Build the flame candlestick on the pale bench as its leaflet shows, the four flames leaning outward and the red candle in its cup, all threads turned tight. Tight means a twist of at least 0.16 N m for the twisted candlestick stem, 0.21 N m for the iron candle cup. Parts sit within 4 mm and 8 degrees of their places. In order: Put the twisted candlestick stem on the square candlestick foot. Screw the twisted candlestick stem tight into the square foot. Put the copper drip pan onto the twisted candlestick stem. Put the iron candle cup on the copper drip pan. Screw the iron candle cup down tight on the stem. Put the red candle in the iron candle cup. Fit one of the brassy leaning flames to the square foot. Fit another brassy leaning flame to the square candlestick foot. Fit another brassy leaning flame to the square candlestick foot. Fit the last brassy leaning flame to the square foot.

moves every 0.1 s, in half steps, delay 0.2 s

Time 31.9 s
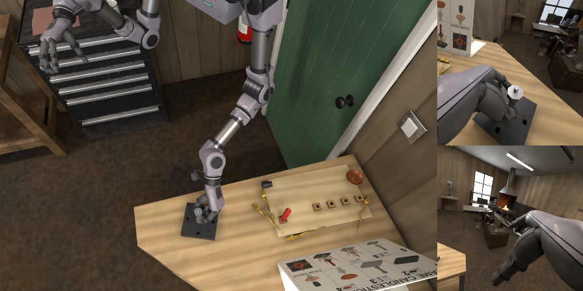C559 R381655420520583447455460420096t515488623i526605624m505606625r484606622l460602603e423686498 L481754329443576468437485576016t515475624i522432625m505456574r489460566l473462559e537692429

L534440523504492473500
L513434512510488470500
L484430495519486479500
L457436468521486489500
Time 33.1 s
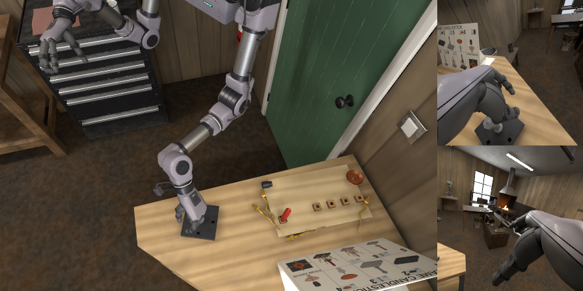C559 R381655420520583447455460420096t515488623i526605624m505606625r484606622l460602603e423686498 L469731312467591473422490562016t515475624i522432625m505457574r489460566l473462559e510686408

hold
hold
Lt500500501i500499501
Lt500507502i501490503m500500510
Lt500520502i502479503m500491530
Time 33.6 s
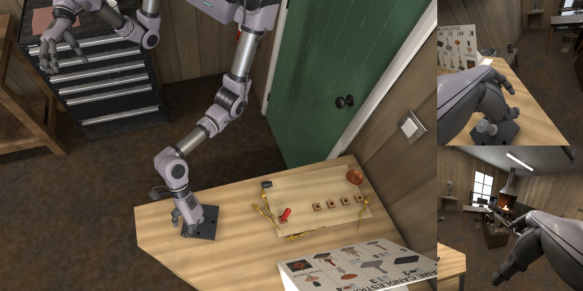C559 R381655420520583447455460420096t515488623i526605624m505606625r484606622l460602603e423686498 L468730311467590472422491562016t515475624i522432625m505457574r489460566l473462559e510686408

Lt500530500i503469499m500464546
Lt500529497i502475497m500442538
Li502484496m500454518
Lm500472502
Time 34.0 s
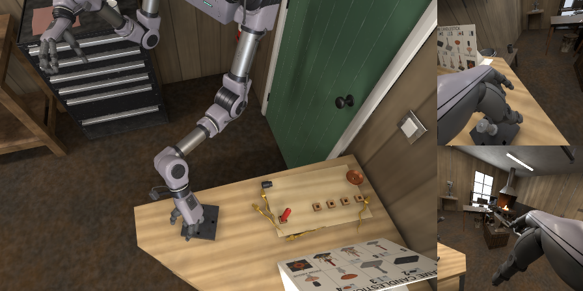C559 R381655420520583447455460420096t515488623i526605624m505606625r484606622l460602603e423686498 L468730311467590472422491562065t515500626i525405627m505436616r489460566l473462559e510686408

Lm500488500
Lm500493500
L506502508504496496500t500497501i500503500m500507500
L519510524513488487500t500494502i499506501m500512500
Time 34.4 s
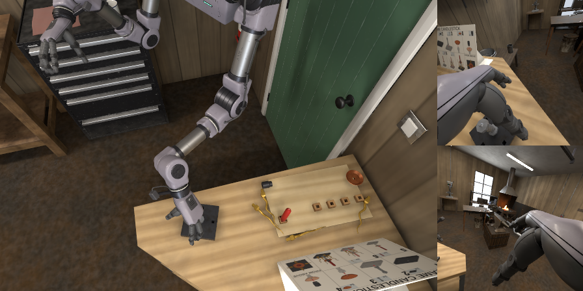C559 R381655420520583447455460420096t515488623i526605624m505606625r484606622l460602603e423686498 L468730311467590472422491562096t515512623i526396625m505395625r489460566l473462559e510686408

L528516542521482476500t500491501i499509500m500512500
L534520555528480470500t500490501i499506499m500509500
L537526560531480469500t500490500m500509500
L532534555531482473500t500490500i500504499m500510500
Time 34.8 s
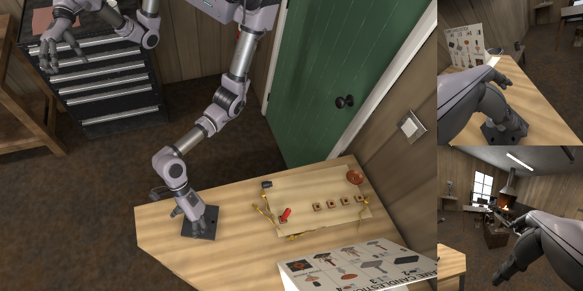C559 R381655420520583447455460420096t515488623i526605624m505606625r484606622l460602603e423686498 L473733317481596481416494553083t515504625i525406627m505407625r489460566l473462559e506685408

L524542544526486480500t500490500i499507500m500511500
L513548525514492488500t500491500i499509500m500511500
L505540511t500491500i499510500m500505500
L502520504502500499500t500491500i499510500m500505500
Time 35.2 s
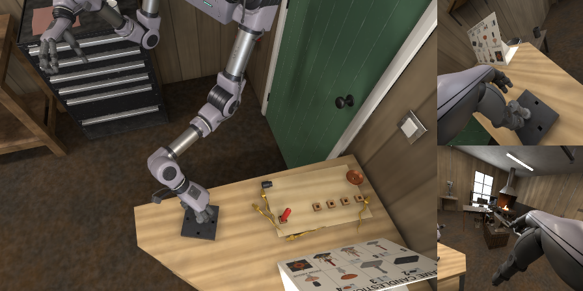C559 R381655420520583447455460420096t515488623i526605624m505606625r484606622l460602603e423686498 L480741328499600499410500543060t515492625i524413626m505420625r489460566l473462559e503683407

Lt500496500i499506500m500501500
Lt500496499i500502499m500506499r500500499
Lt500500499i500502500m500501500r500499500
Lt500497500i500503500m500501500r500500501
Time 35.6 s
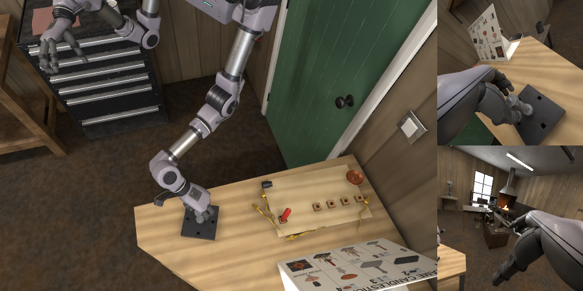C559 R381655420520583447455460420096t515488623i526605624m505606625r484606622l460602603e423686498 L480745329500600500409500542044t515483625i523424626m505425625r489460566l473462559e503683407

Lt500494500i500503500m500502500r500501500
Lt501484497i499507498m500508498r500500497l500500498
Lt500499500i500501500m500499500r500500499l500500501
Lt500503501i500501501m500499501r500500501l500500501
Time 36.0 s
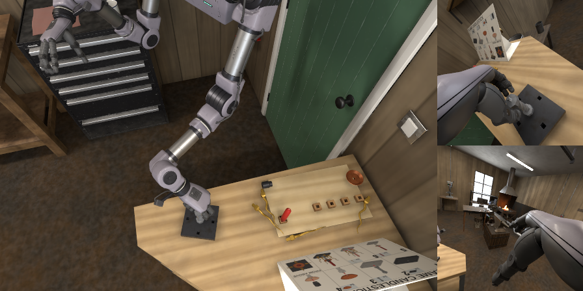C559 R381655420520583447455460420096t515488623i526605624m505606625r484606622l460602603e423686498 L480745329500600500409500542036t515478624i523427625m505428625r489460566l473462559e503683407

L499500498t500503501i500499501
hold
hold
hold
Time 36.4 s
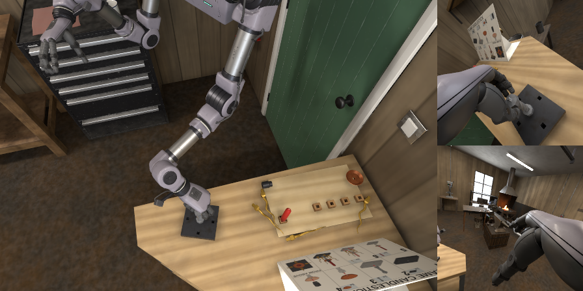C559 R381655420520583447455460420096t515488623i526605624m505606625r484606622l460602603e423686498 L480745329500600500409500542034t515478625i523429626m505429626r489460566l473462560e502683407

L500500500t500498500i500502500m500502500
Lt500494500i499505500m500505500
Li499506500m500506500
Lt500497499i500502499m500502499
Lt501486496i500506498m500506497r500499498l500500498
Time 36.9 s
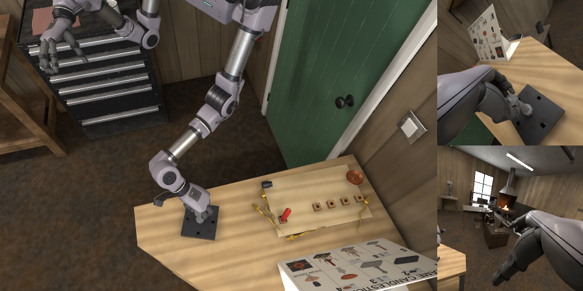C559 R381655420520583447455460420096t515488623i526605624m505606625r484606622l460602603e423686498 L480745329500600500409500542026t515474625i522433626m505433626r489460566l473462560e502683407

Lt502476492i499511497m500510496r500500497
L500500500500504500500t503467487i499516495m500515494r500500497l500500497
L502500499500538500500t504465485i499518494m500516493r500500497
L502500499500578500500m500516493r500500497l500500498
L502500499500598500500t505468487i499516495m500515494r500500497l500500498
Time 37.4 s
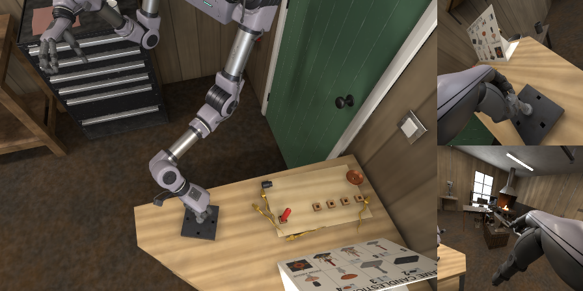C559 R381655420520583447455460420096t515488623i526605624m505606625r484606622l460602603e423686498 L480745329500600500415500553022t514471624i522434625m505435625r489460563l473462557e504685409

L502500499500602500500t504472490i499515496m500513495r500500497l500500498
L502500499499604503500t503476492i499512497m500511496r500499497l500500498
L502500499499602503500t502479493i499510497m500509497r500499497l500499498
L502500499500604500500t502482495i499508498m500507498l500499498
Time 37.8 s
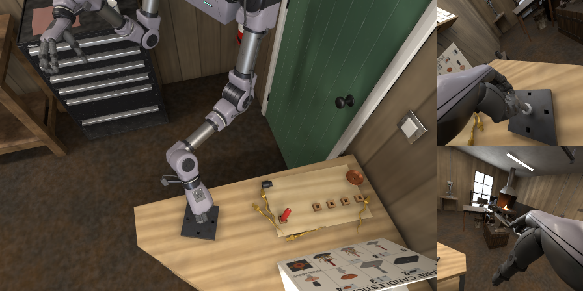C559 R381655421521583447455460420096t515488623i526605624m505606625r484606622l460602603e423686499 L480745329500600501473499596022t515472624i522435625m505435625r489459559l473462554e521690419

L501500497500604500500t502485496i499507498m500506498r500499498l500499498
L501500497501606502500t501487496i500506498m500505498l500499498
L501500497502602504500t501487497r500498499
L501500497502606504500t500485496i499507498l500499499
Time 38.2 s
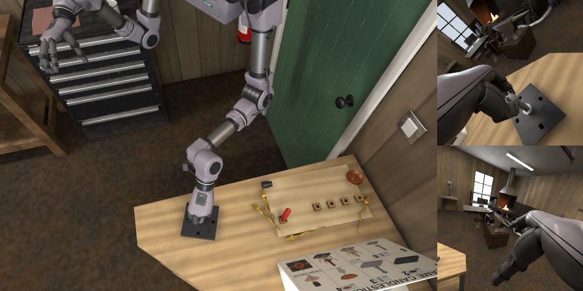C559 R381655421521583447455460420096t515488623i526605624m505606625r484606622l460602603e423686499 L480745329502600500547499588023t516473624i522434625m505435625r488458556l472461552e538690417

L499500498501602502500t501479494i499509498m500507498
L499498498501602502500t501476492i499511497m500509497
L499498498502604504500
L499498498502604504500t501478493
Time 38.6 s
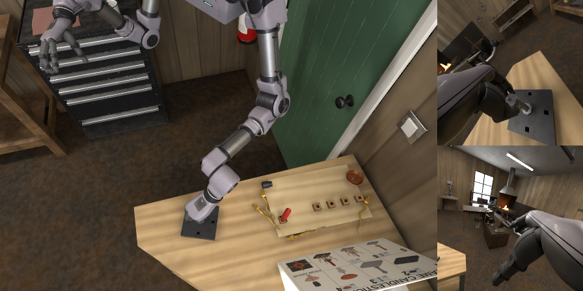C559 R381655420521583447455460420096t515488623i526605624m505606625r484606622l460602603e423686498 L480745329502600500595498530022t516472624i522434625m505435625r488457556l472460551e546683402

L499498498503604501500t501479493i499510497m500508497
L499498498503604501500
L499498498503604501500t500481494
L499498498503590501500m500507497
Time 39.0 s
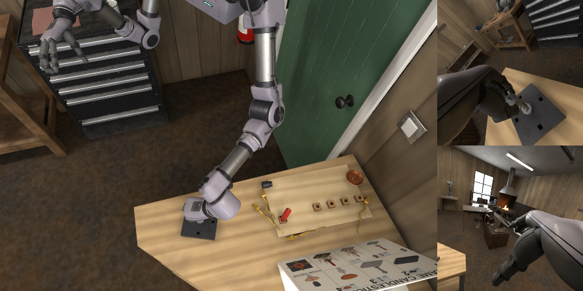C559 R381655420520583447455460420096t515488623i526605624m505606625r484606622l460602603e423686498 L480745329500600499589499454022t516472624i522434625m505435625r488457556l472460551e532676386

L497498499502580499500m500508497
L497498499502570499500
L498496501502544499500
Lt501480494i499512497m500509497
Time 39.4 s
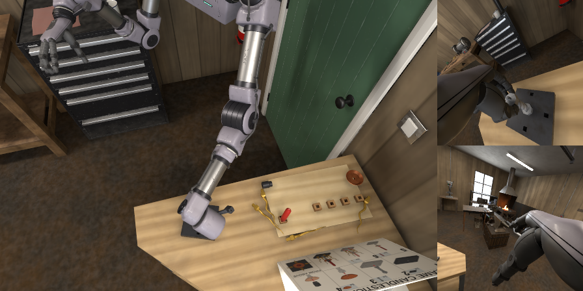C559 R381655421520583447455460420096t515488623i526605624m505606625r484606622l460602603e423686498 L480746329499600500548500412022t516471624i522433625m505434625r488457556l472460551e510664375

L498498501499504498500
hold
hold
Lt501485496i499508498m500506498
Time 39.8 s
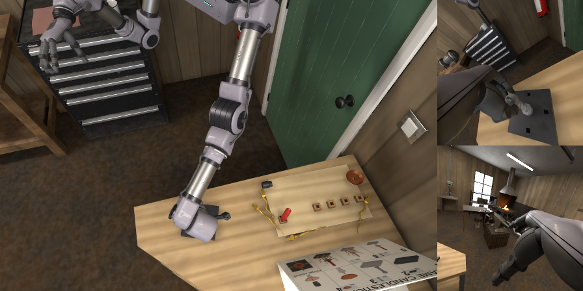C559 R381655420520583447455460420096t515488623i526605624m505606625r484606622l460602603e423686498 L480745329500600500541500409022t515472624i522434625m505435625r488457556l472460551e507662373

L497498499500498500500t500495499i500503499m500502499
Lt500501500i500499500m500499500
L497498499500494500500
L499500498500468500500i500499500m500499500
L502502499500442500500t500500499i500499500m500499500
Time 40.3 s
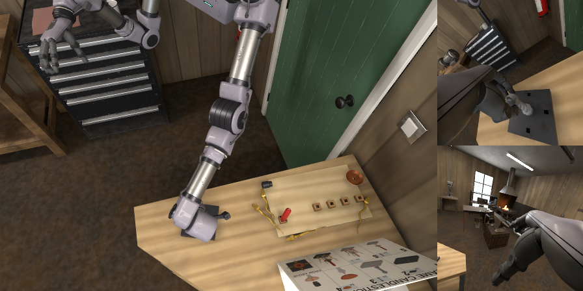C559 R381655420520583447455460420096t515488623i526605624m505606625r484606622l460602603e423686498 L480745329500600500543500410026t515474624i522432625m505434625r488457556l472460551e507663374

L505502502500426500500t500502500i500498500m500497500
L501500502500412500500t500506500i501495500m500494500r500501503l500501502
L501500502501400502500r500503506l501502505
L501502502499394503500i500498500r500503506l501502506
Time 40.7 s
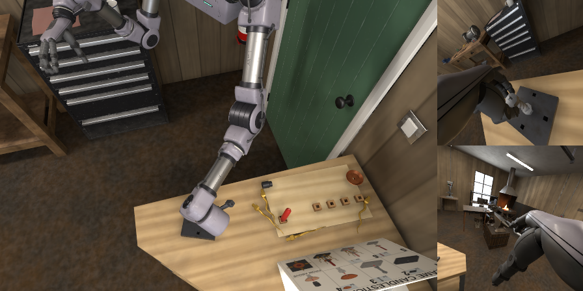C559 R381655420521583447455460420096t515488623i526605624m505606625r484606622l460602603e423686499 L480745329502600500583499444031t515476624i523429626m505430625r488457556l472460551e527674383

L501502502499390503500t500501500r500502506l500501505
L501502502499392503500r500500505l500500504
L500500500498392501500
L500500500498394501500
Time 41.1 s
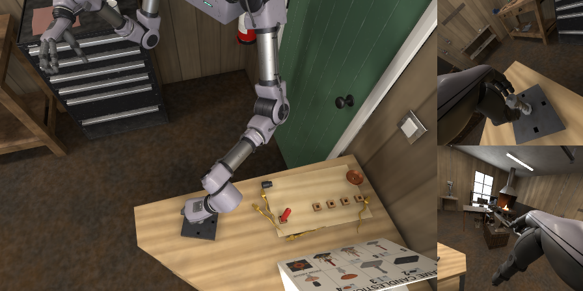C559 R381655420521583447455460420096t515488623i526605624m505606625r484606622l460602603e423686499 L480745329501600501598499519037t515480624i523427626m505427625r489460564l473462558e545682398

L498500501496394502500
L500500500497394499500
L498500501496392497500
L498502501496392497500
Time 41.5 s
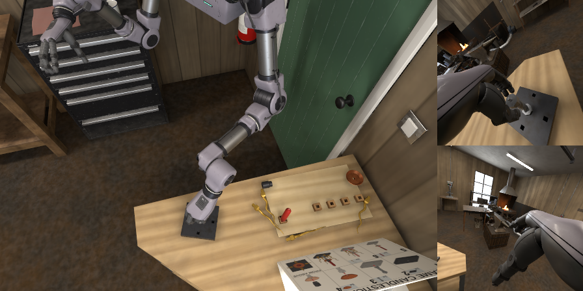C559 R381655421521583447455460420096t515488623i526605624m505606625r484606622l460602603e423686498 L480745329500600502556499583037t515479624i523427626m505427625r489460566l473462559e541689414

L498502501496394497500
L499500498498392496500
L499500498499394498500
L499500498499394498500
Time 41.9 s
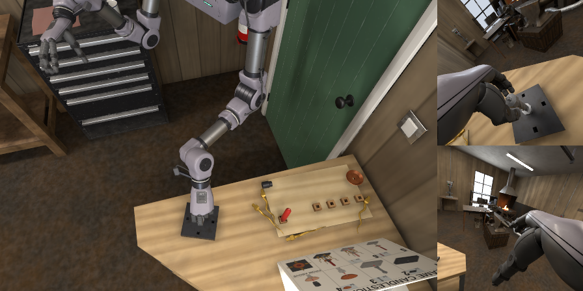C559 R381655421520583447455460420096t515488623i526605624m505606625r484606622l460602603e423686498 L480745329499600501479499598037t515479624i523427626m505427625r489460566l473462559e523691420

L500500500500392496500
L499498498500392496500
L499498498501392497500
L500498500501394497500
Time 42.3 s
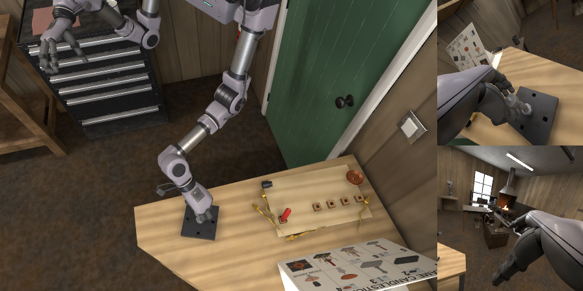C559 R381655420520583447455460420096t515488623i526605624m505606625r484606622l460602603e423686498 L480745329499600500415499553037t515479624i523427626m505427625r489460566l473462559e505685409

L502498499501396497500
L500498500501410497500
L503498501504422498500
L503498501504436498500
